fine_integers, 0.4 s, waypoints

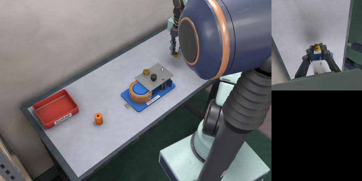R 532 -201 103, 0 -1 -100, -93 -37 1, 27. Base. Camera -235 428 997, 56 -30 -77, -47 -88 0
53226,-20075,10280,25933,-17600,12,2665,0,0,0

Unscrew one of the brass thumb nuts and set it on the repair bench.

53440,-20526,3451,17913,-25815,108,1718,-55,-13,0
